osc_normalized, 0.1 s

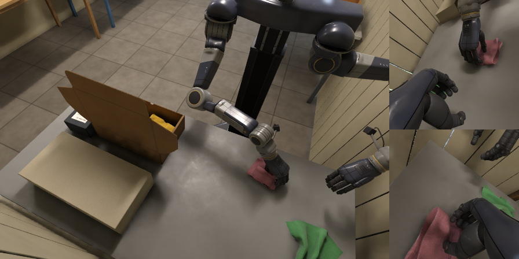R 418 211 799, 0 1 -100, 23 97 1, 38, tips 15 21 124, 21 73 125, 4 73 125, -12 74 122, -27 76 109. L 410 407 908, 0 0 -100, -64 76 0, 40, tips 15 -19 124, 21 -74 125, 4 -74 125, -12 -75 122, -28 -77 110. Base. Camera 918 31 1642, -55 -21 -81, -40 91 4

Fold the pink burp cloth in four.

[-0.002, 0.001, -0.002, 0.000, 0.000, 0.000, 0.21, 0.000, 0.000, 0.000, 0.000, 0.000, 0.000, 0.000, 0.000, 0.000, 0.000, 0.000, 0.000, 0.000, 0.000, 0.000, 0.000, 0.000, 0.000, 0.000, 0.000, 0.000, 0.16, 0.000, 0.000, 0.000, 0.000, 0.000, 0.000, 0.000, 0.000, 0.000, 0.000, 0.000, 0.000, 0.000, 0.000, 0.000, 0.000, 0.000, 0.000]
